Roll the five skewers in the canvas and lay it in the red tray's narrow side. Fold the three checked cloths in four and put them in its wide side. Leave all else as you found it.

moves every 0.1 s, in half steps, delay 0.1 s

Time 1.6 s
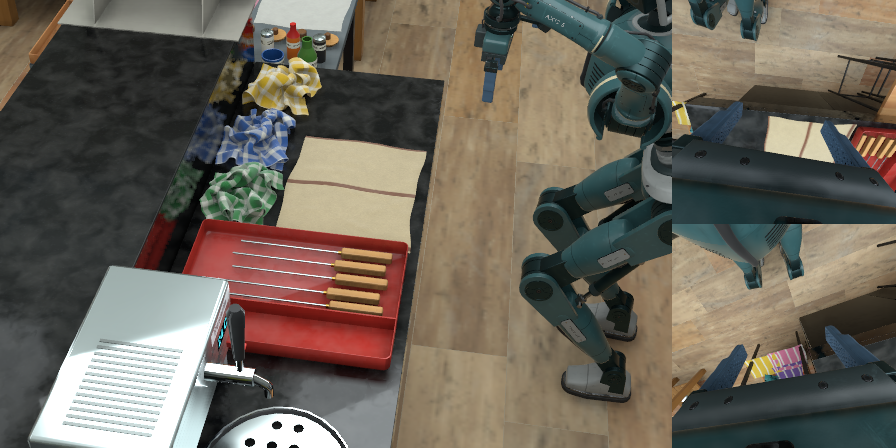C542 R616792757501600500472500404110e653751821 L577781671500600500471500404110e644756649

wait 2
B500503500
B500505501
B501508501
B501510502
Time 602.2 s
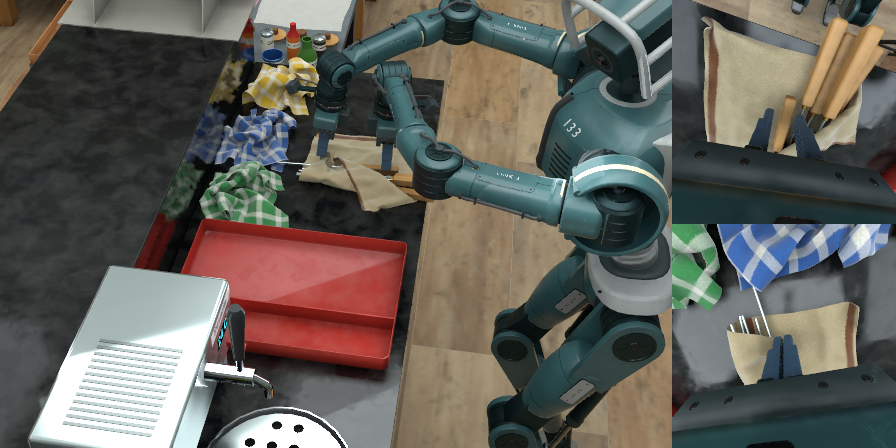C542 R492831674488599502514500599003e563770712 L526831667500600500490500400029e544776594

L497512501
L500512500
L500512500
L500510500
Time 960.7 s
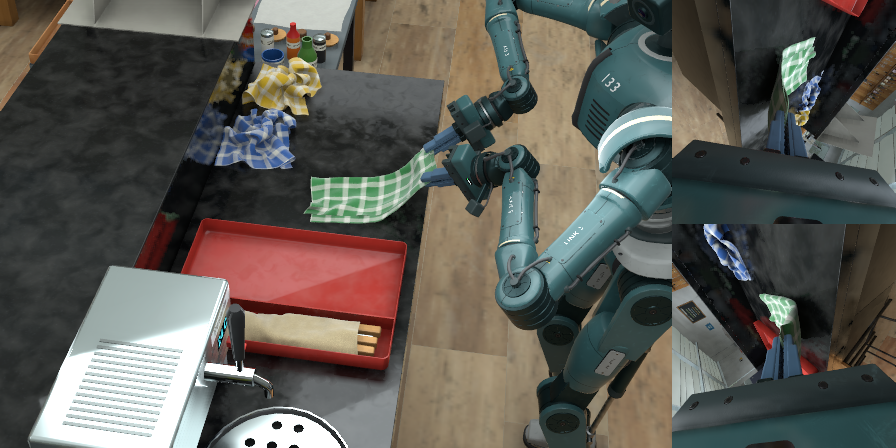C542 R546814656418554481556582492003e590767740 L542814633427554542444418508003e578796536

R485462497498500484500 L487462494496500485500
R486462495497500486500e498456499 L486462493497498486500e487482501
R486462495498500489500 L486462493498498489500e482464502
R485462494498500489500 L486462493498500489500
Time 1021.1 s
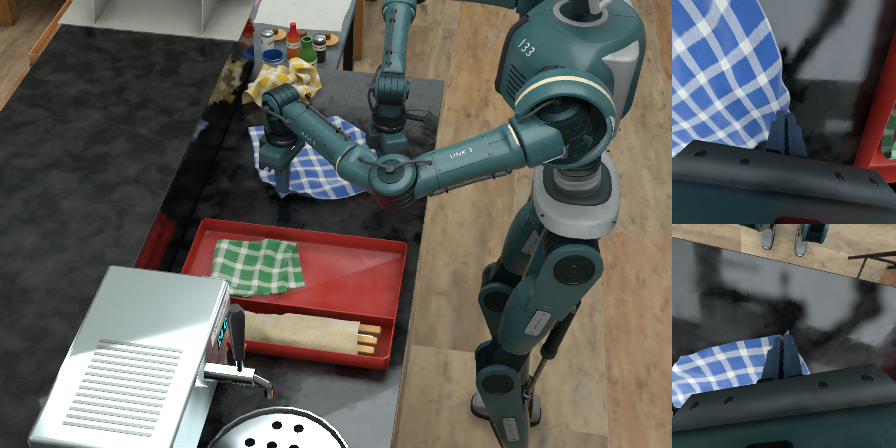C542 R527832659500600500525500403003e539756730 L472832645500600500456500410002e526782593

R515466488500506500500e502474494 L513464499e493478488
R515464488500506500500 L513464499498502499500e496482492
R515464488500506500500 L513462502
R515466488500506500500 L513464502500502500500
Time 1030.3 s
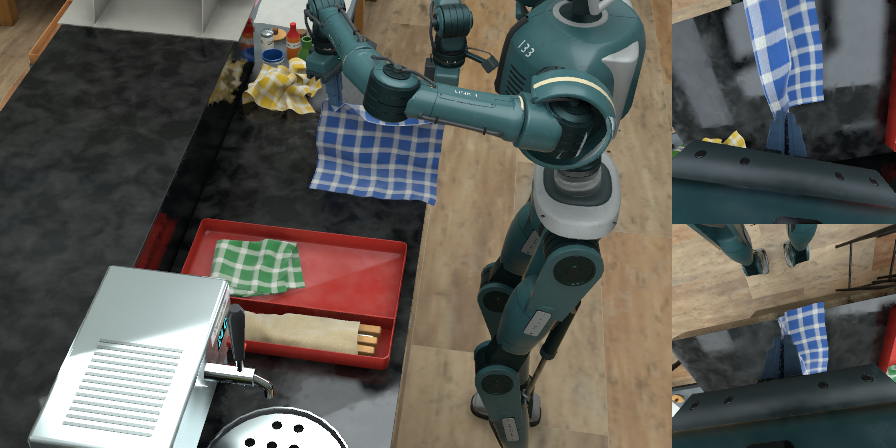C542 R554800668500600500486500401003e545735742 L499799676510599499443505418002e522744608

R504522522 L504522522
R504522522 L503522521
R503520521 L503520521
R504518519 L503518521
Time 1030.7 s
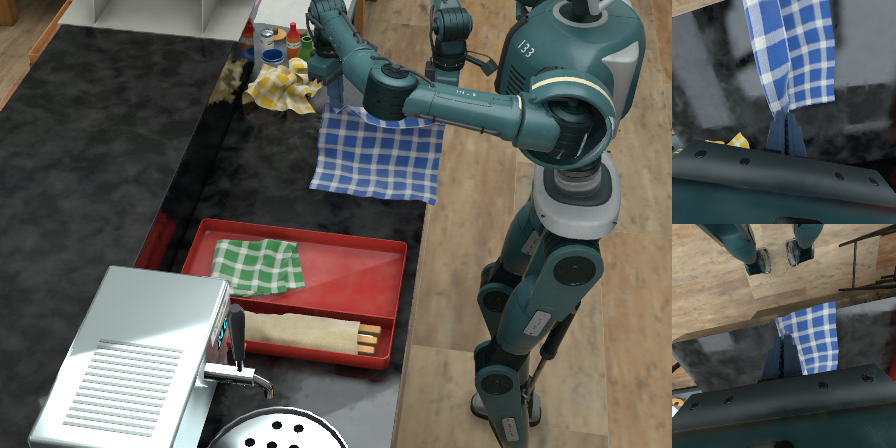C542 R555805673500600500486500401003e546738747 L499804681511599499443505418002e522747612

R504518519 L504516519
R504516519 L502516518
R503514517 L502516518
R503514517 L504514519
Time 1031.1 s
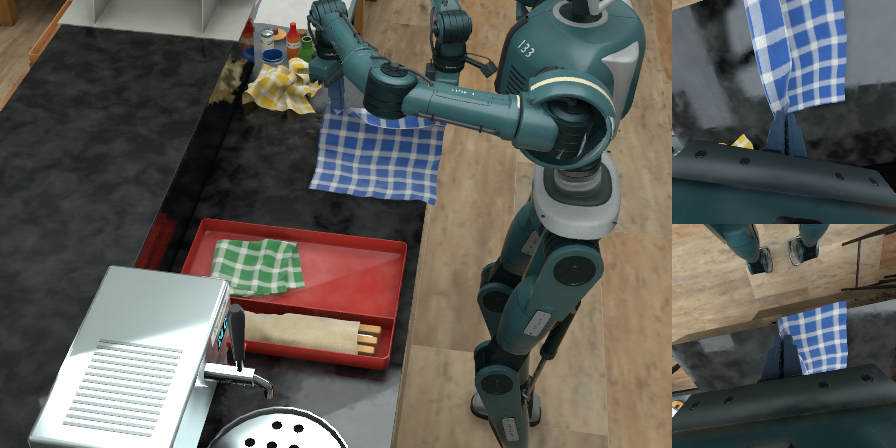C542 R556809677500600500486500401003e547740751 L500807686511599499443505418002e522749616

R502514518 L503514517
R502514518 L503514517
R503514517 L503512517e504500519
R503512517 L502510516
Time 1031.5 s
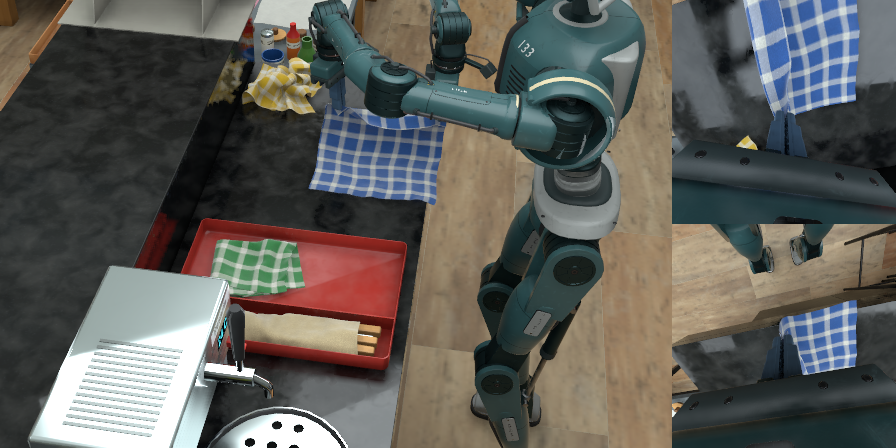C542 R556812681500600500486500401003e549742755 L501810690511599499443505418002e523751620

R501508513 L501508513
R502506508 L503508509
L501504506
hold
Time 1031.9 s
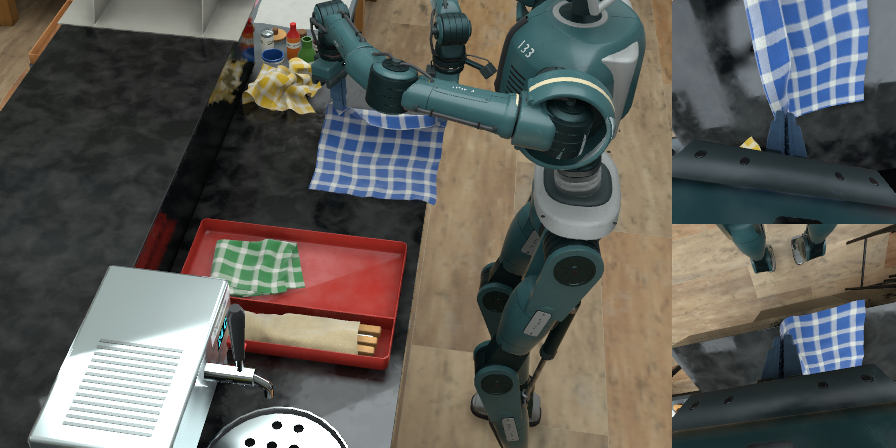C542 R557814684500600500486500401003e550743757 L501812692511599499443505418002e524752623

R500500500
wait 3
R499500494 L497500493499502502500
R498500489 L497498486501506503500
R495500482 L496496481501506503500
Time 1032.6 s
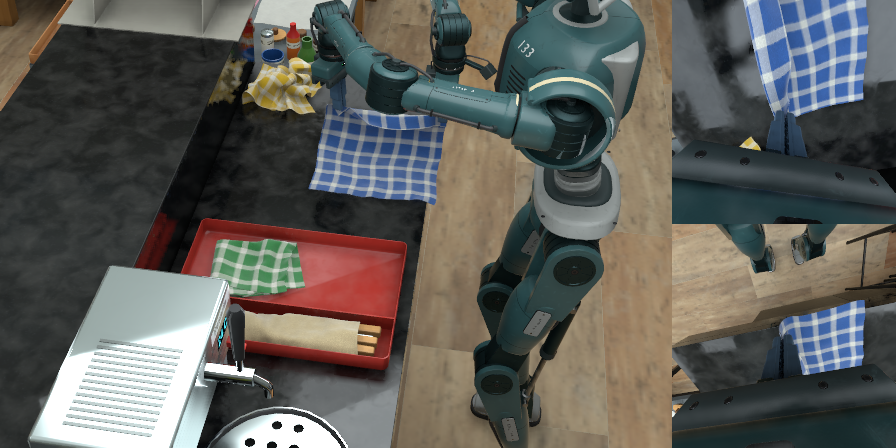C542 R557814683500600500486500401003e550743757 L501812691510600498442504419002e524752623

R496500478 L496496478501506503500
R497500476 L494496474501506503500
R495498475 L495496472501506503500
R494498474 L495498472501508503500
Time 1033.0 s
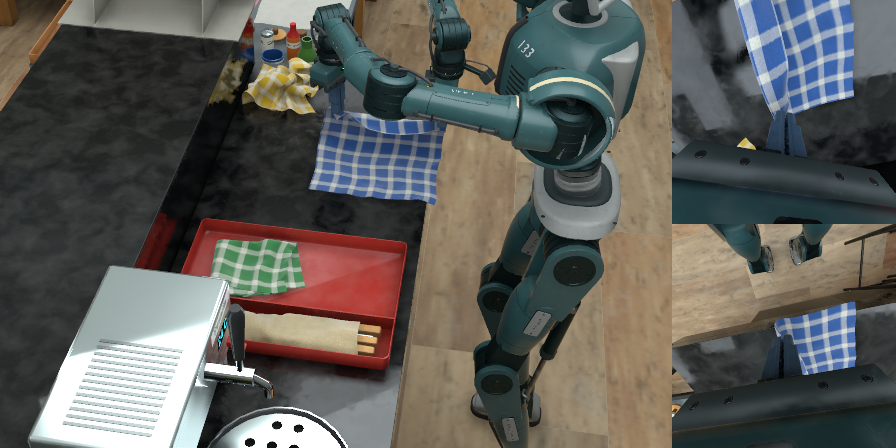C542 R556814678500600500486500401003e547744752 L500811686507600499438504422002e522751618

R495500475e489494470 L495498472501508503500
R495502475 L494500474501508503500
R495504475 L494504474501508503500
R495508475 L495510472501508503500
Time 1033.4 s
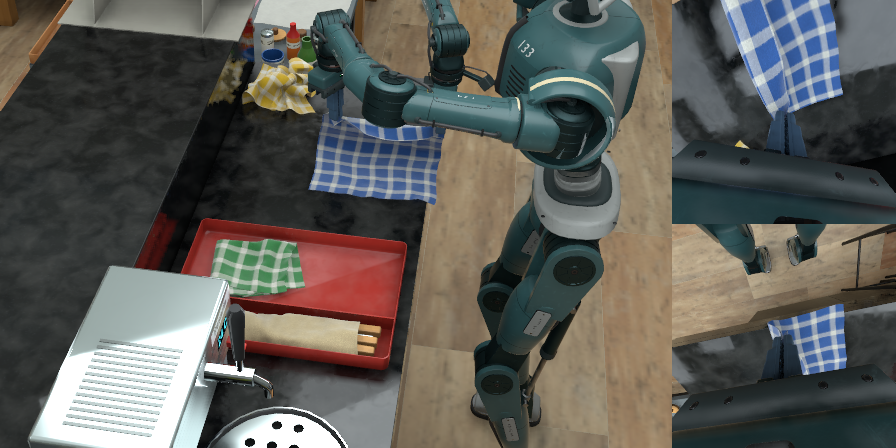C542 R555814673500600500486500401003e545743746 L499811681505600499433503425002e522750611

R496512473 L496512471501510503500
R494514474 L494514469501510503500
R495516475 L493516471501510503500e500498471
R495516475 L494516474502510504500
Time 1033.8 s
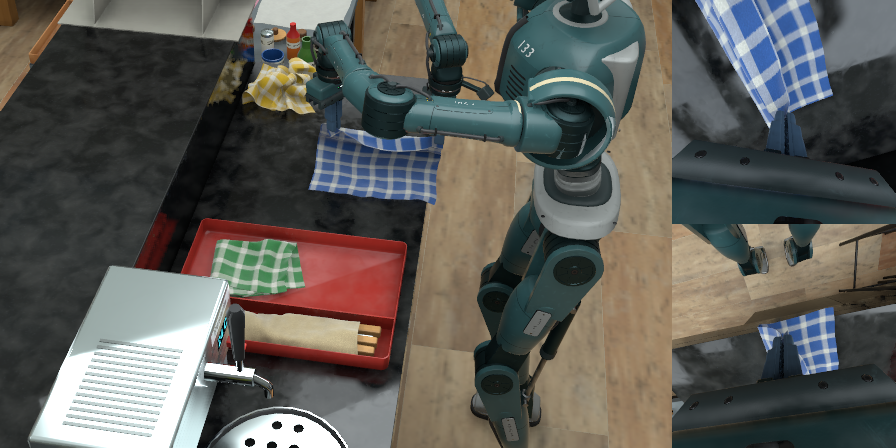C542 R554817667500600500486500401003e542744740 L497814674502600499428501431002e521751604

R496516478 L495516475502508504500
R496516478 L497518476501504503500
R496518481 L497518476
R496518481 L496520478
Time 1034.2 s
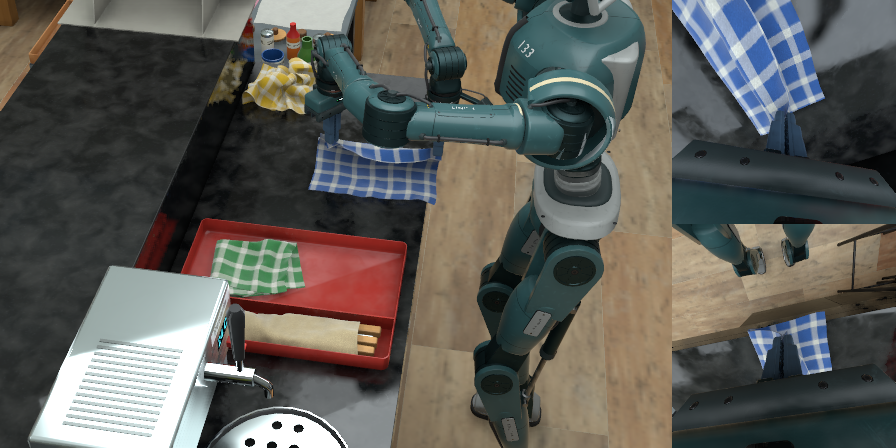C542 R553820662500600500486500401003e540747734 L497818668500600500425500434002e521752599

R496518481 L495522479
R496520481 L496524481
R497520483 L498524482
R497520486 L497522483
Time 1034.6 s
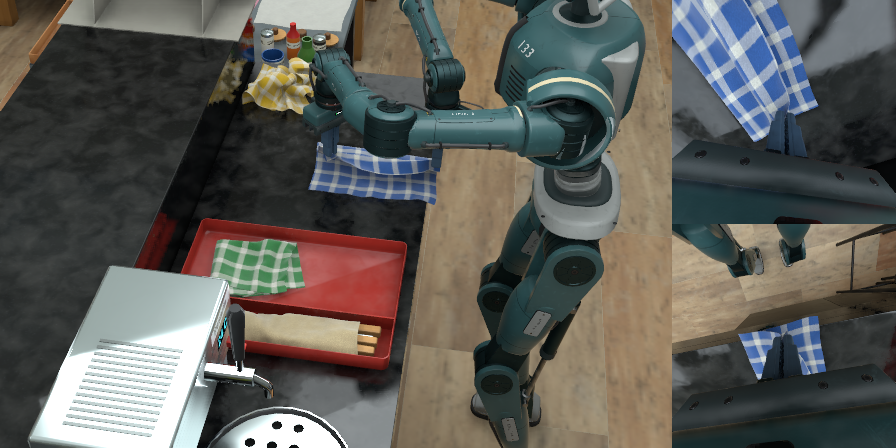C542 R552825657500600500486500401003e539750730 L496823664500600500425500434002e522754595

R497520486 L496522485
R497520486 L497524486
R497522486 L497526486
R498522489 L496526488500502500500
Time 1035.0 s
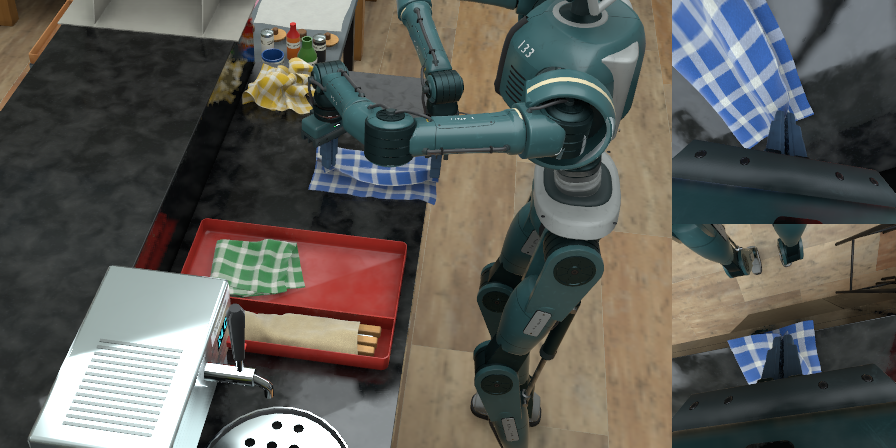C542 R552829654500600500486500401003e538753726 L495828660500600500425500434002e522757592

R497520491 L497524491
R498518492e499502487 L498520492
R500516493e498502492 L499516494e498502499
L499510497
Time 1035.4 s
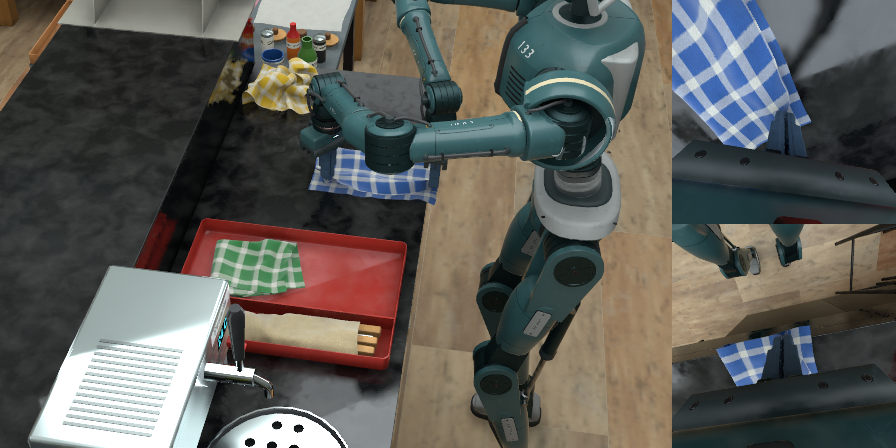C542 R551834652500600500486500401003e538755723 L495833658500600500424500435002e522760591

hold
hold
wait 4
R500504500 L500504500
R499506502 L502508501
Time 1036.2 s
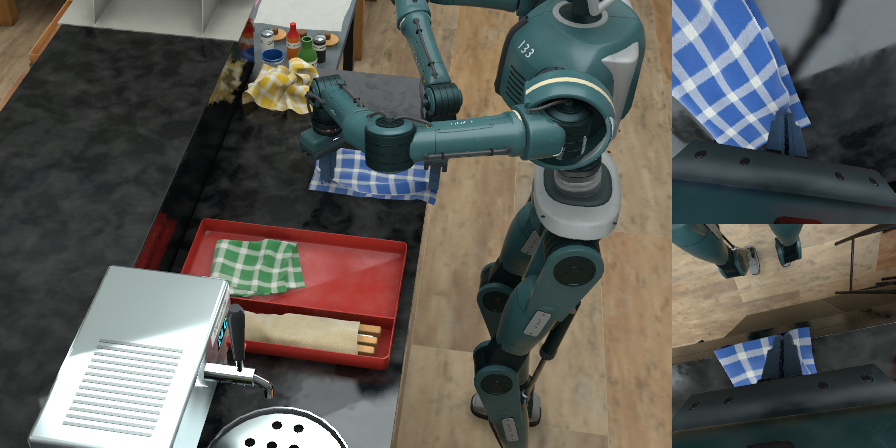C542 R551834652500600500486500401003e538756723 L495834658500600500424500435002e522759591

R501508503 L503510502
R501508503 L503512502
R501510503 L503512502
R501510503 L502508501
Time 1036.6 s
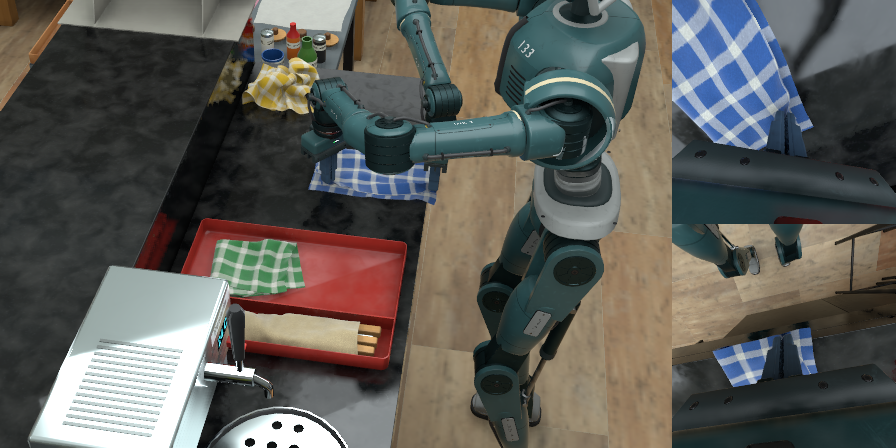C542 R551835652499600500486500401003e538756723 L495836658500600500424500435002e522761591

L500504500
hold
hold
hold
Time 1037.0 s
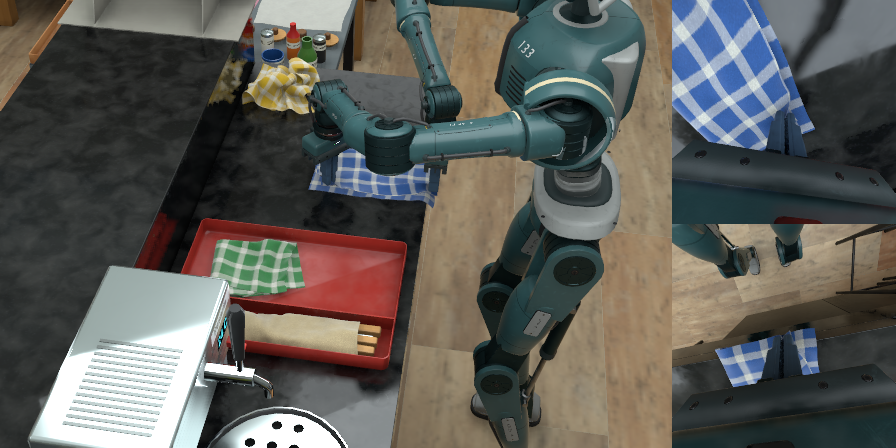C542 R551836653500600500486500401003e538757723 L495837658500600500424500435002e522761591

R502500501 L503502499
R503500499 L506502499
R506500499 L507502500
R508500498 L508502498
R508500498 L509502497
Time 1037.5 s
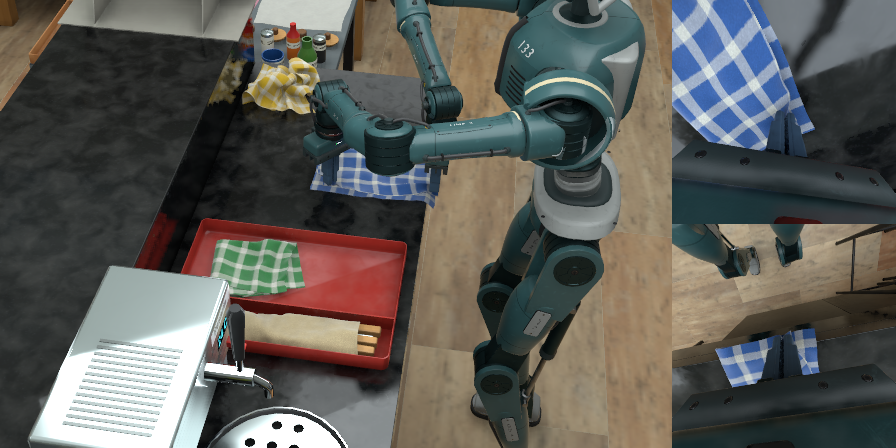C542 R552836653500600500486500401003e538757723 L496837658500600500424500435002e522761591

R508500498 L508502498
R508500498 L508502498
R506500499
hold
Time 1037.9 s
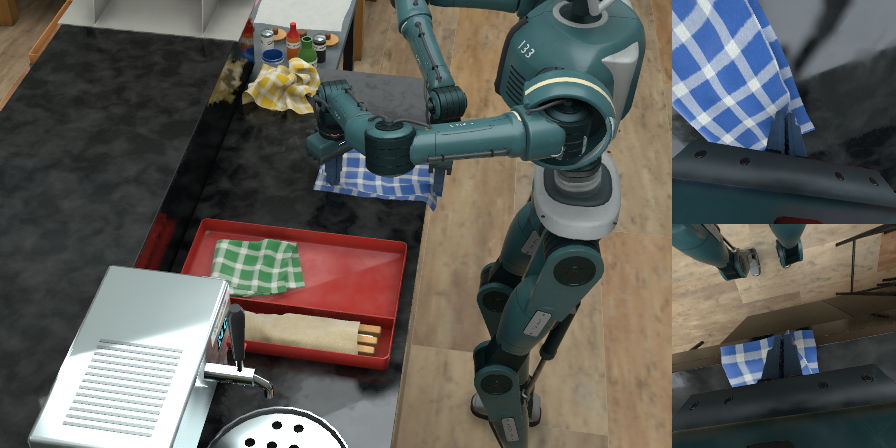C542 R554836652500600500486500401003e538757722 L498837658500600500424500435002e522761590

L501502498
hold
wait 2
R499500497500500500510 L498502499500500500510
R499500494500500500508 L496502495500500500508
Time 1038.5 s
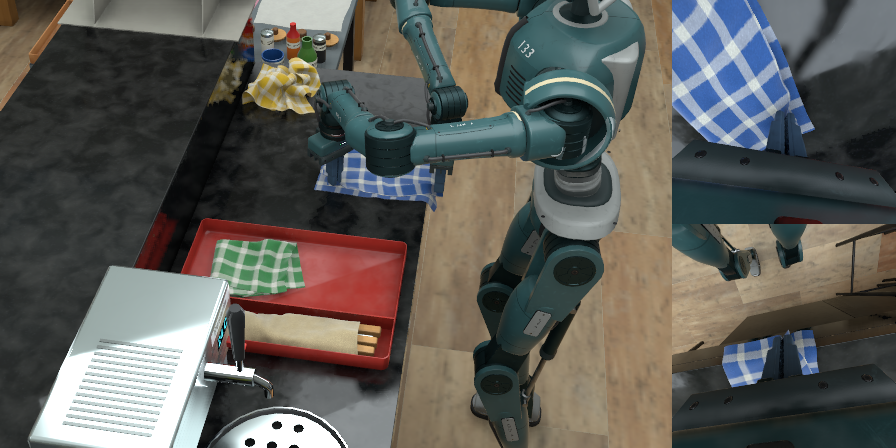C542 R554836652500600500486500401004e538757722 L498837658500600500424500435002e522761590

R500500493 L495502494
R499500494500500500506 L493502496500500500506
R497500493 L493502496
R497500493500500500506 L495502497500500500511
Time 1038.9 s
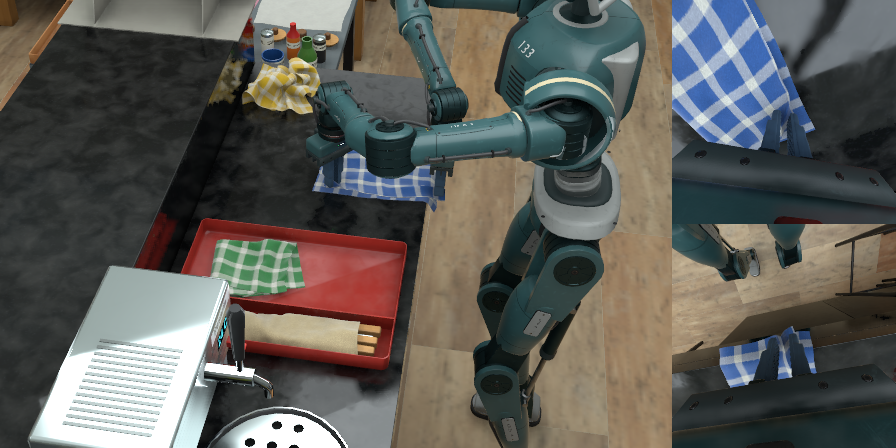C542 R554836651500600500486500401017e538757721 L497837657500600500424500435015e522761589

R499500494 L495502497
R499500494500500500506 L493502496500500500506
R499500494 L495502494
R498502492500500500505 L496502495500500500506
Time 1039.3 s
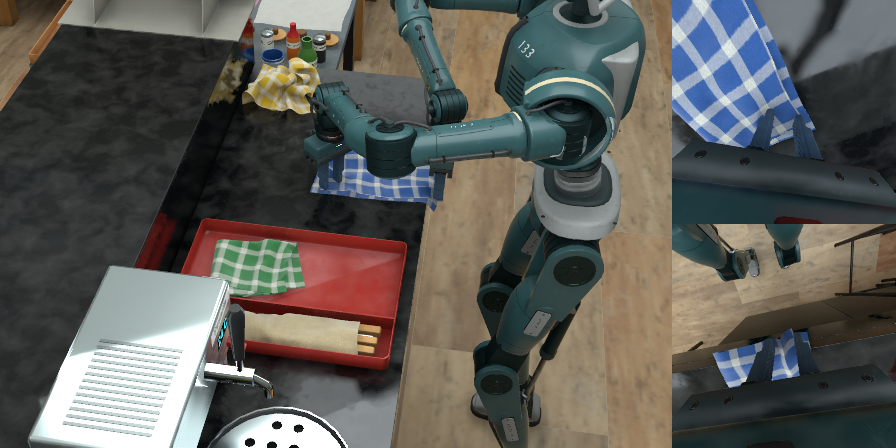C542 R554836650500600500486500401028e538757719 L496837656500600500424500435027e522761589

R498502492 L495502497
R499500494500500500505 L493502496500500500505
R499500494 L493502496
R499500494 L495502497
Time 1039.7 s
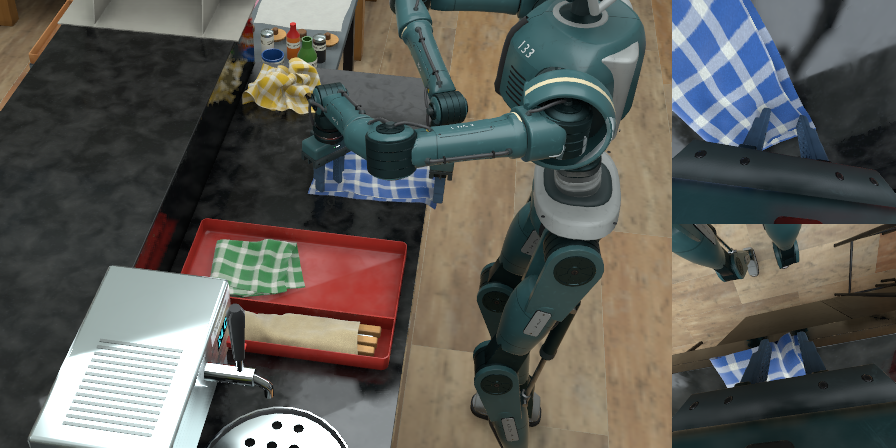C542 R554836648500600500486500401038e538758718 L495837655500600500424500435037e523761588

hold
L498502499
R498500499
hold
R500498500
R500490500 L498492499
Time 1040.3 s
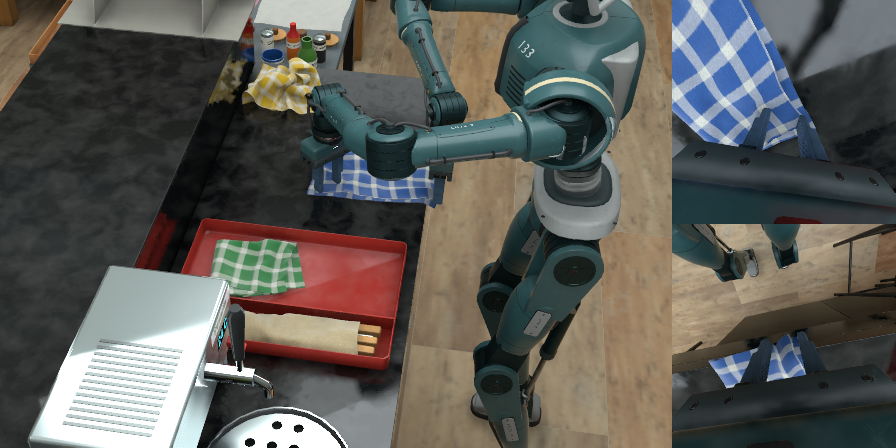C542 R554836647500600500486500401038e538758717 L495837655500600500424500435037e523761588

R500478500 L499480497
R500466500 L499466497
R500460500e502488501 L499460497e501474496
R500458500e502472504 L499458497
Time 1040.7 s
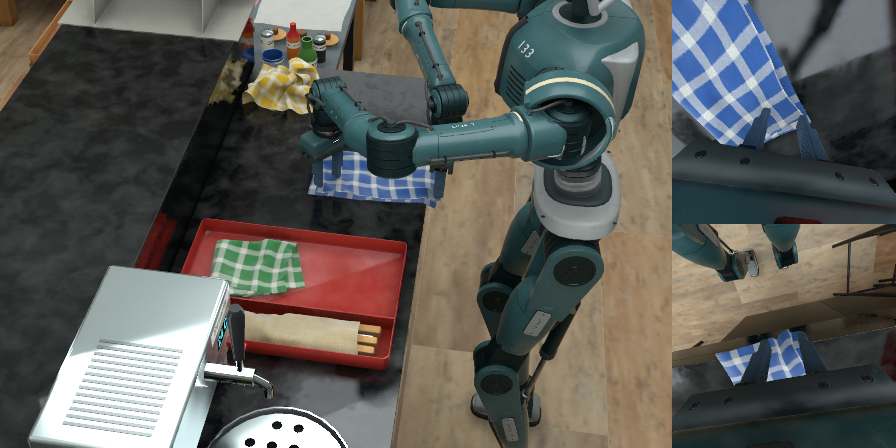C542 R554831647500600500486500401038e538756718 L495831654500600500424500435038e523759587

R500460500 L499458497
R500466500 L499464497
R500474500 L501474498
R500486500 L501486498
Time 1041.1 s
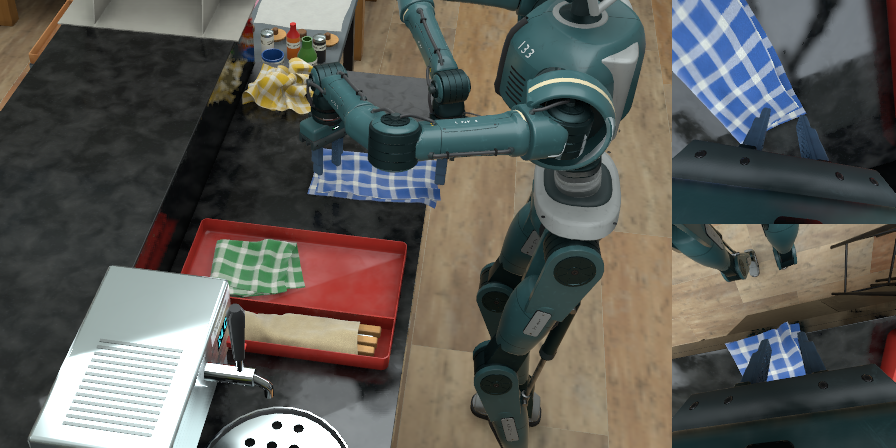C542 R554822647500600500486500401038e538750719 L494823654500600500424500435038e523754586

R500496500
hold
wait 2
B499500500
B492501500
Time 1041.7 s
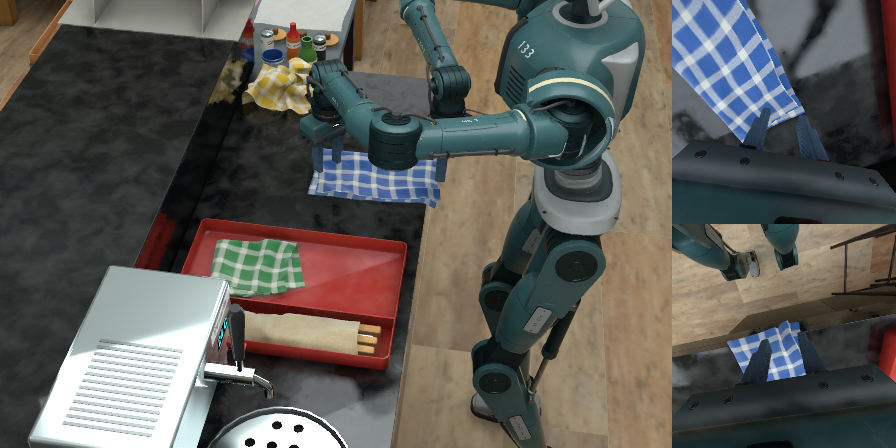C542 R554821647500600500486500401038e538749719 L495822654500600500424500435038e523754585

B478504500
R503498499500500500500 B463507500
R507498497 B452509500
B447510499
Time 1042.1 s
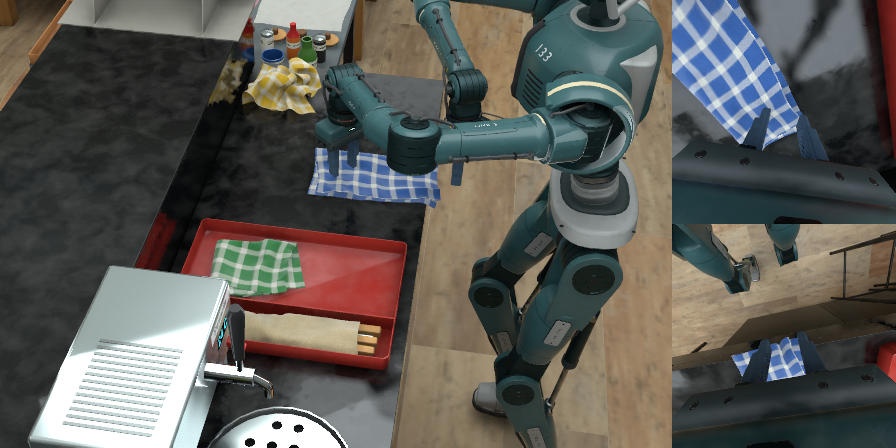C542 R564821644500600500486500401038e547750717 L505822650500600500424500435038e532754583

B446511499
B451510500
B460508500
B473505500
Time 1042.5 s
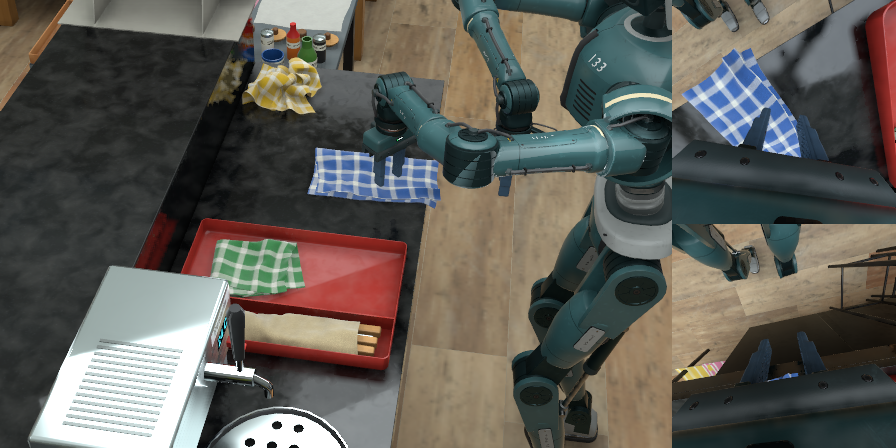C542 R587821636500600500486500401038e569750709 L528822642499600500424500435038e554754575

B489502500
hold
hold
hold
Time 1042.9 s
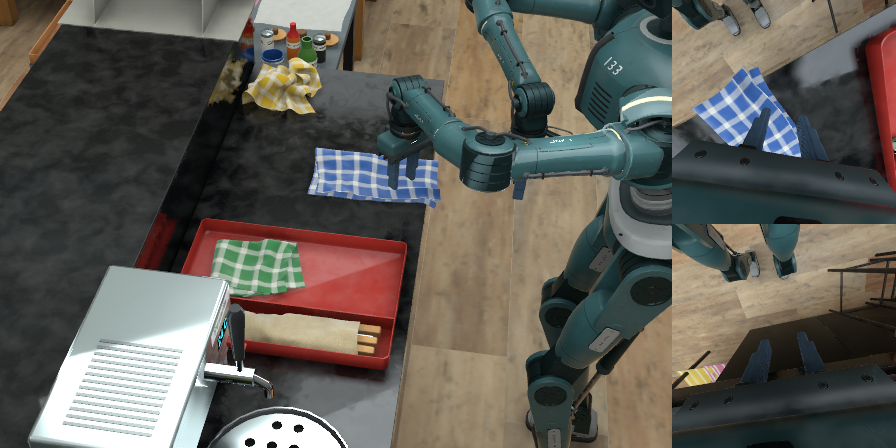C542 R591821634500600500486500401038e576750706 L532822641500600500424500435038e561754572

hold
hold
hold
R493500510507490507503 L503498499500506507503
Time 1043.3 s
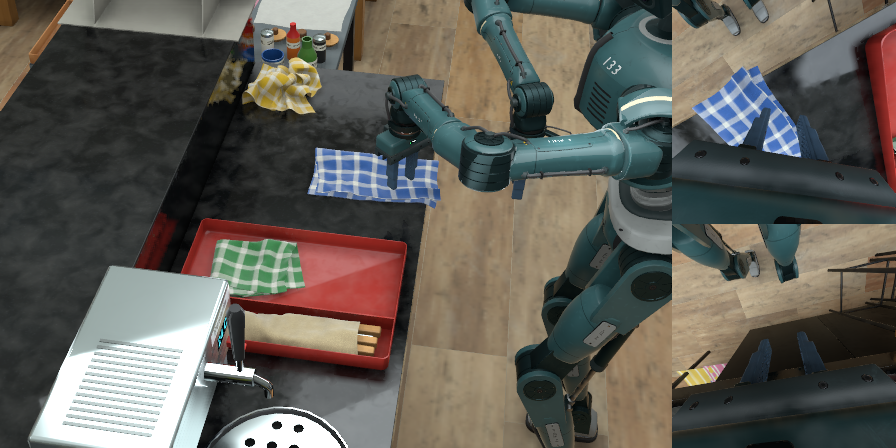C542 R591821634500600500486500401038e576750706 L532822641500600500424500435038e561754572

R489500519513480513505 L506496499499512516504
R486500527515478517500 L507494497498512521500
R484500535515478517500 L508494498499512519503
R479500539516476516500 L507494500499514519500
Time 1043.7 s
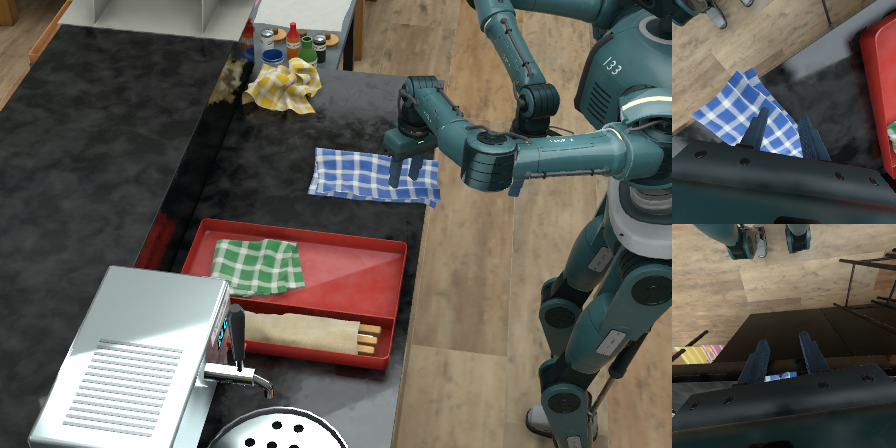C542 R588821639489599508499508400043e576747705 L533821640488599500420490441045e561752571

R477500545516478516504 L508494498499514519500
R475500548515478517500 L511492498499514519500
R472500551515478517500 L511492498499514519504
R471500553516478516500 L511492498499512519500
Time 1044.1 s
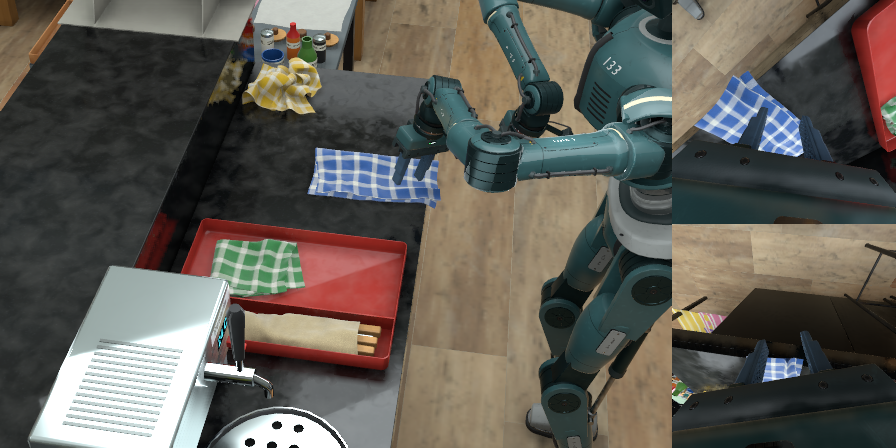C542 R583822649474595516515520403047e577742707 L535819640473596501416477450048e562750568

R473500554516478516505 L513492499499512519503
R471500553516478516500e509472523 L514492497499514519500
R471500553516476516500 L514490497499514519500
R472500551515476517500 L514490497498512521500
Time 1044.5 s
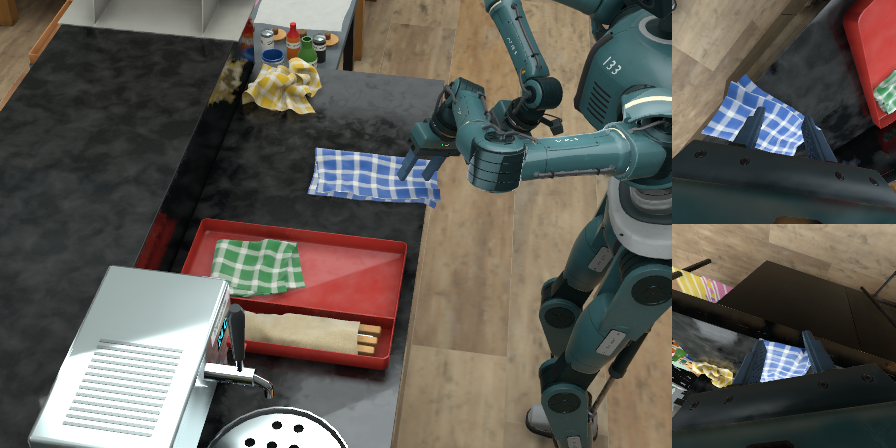C542 R576822661460589521528533410052e579737712 L538818640460591504416464459052e563748566

R475500548515478517504 L514492497498512521504e503490499
R475502544515478517500 L516494498499514519500e503488495
R477502540516478516500 L517494497498514518500
R479500534516478516500 L517494497498512518500
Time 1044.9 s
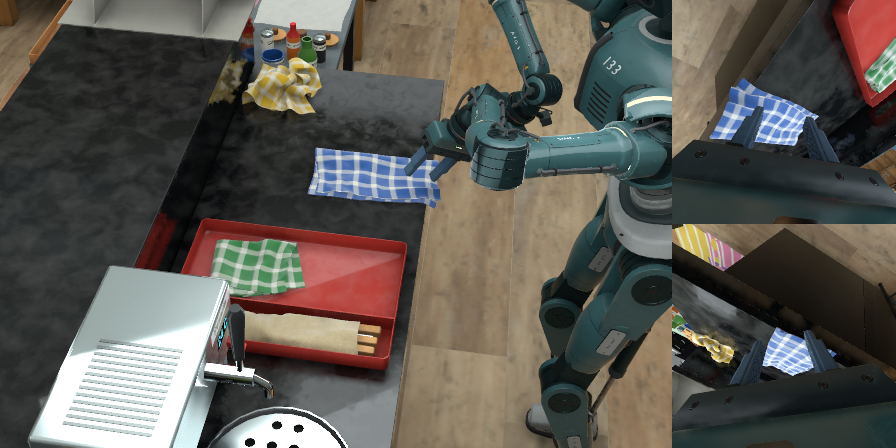C542 R570822671445581521538547420056e580733716 L541816639447584507419451468056e564746564

R484500528515478517504 L518496498499512519504
R487502520515478517500 L517498497499514519500
R489502512515478517500 L518500495499514519500
R494504505516478516500e496500463 L521504497498514521500
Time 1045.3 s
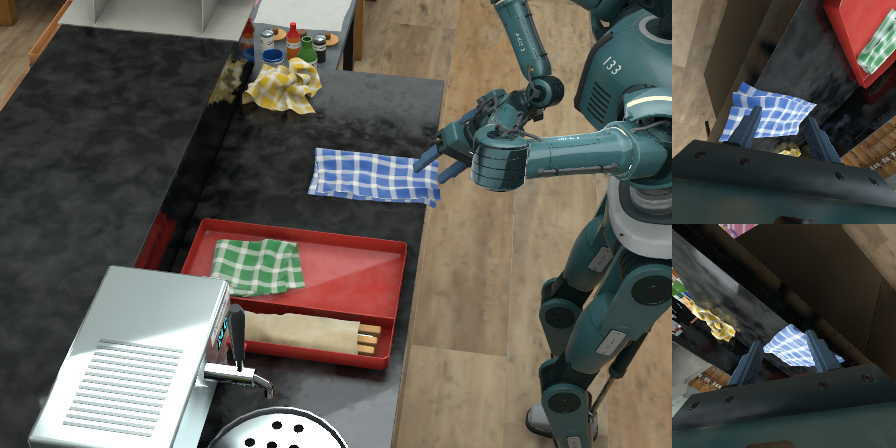C542 R567822676431570519543561433060e581732716 L545815639436576512424439476060e564746564

R496510502516478516500 L526512498499516523500
R496516499516476518500 L530520501499516523500
R497522498516476518500 L533526501499516523500
R497524498516476516500e487542469 L532528503499516523500
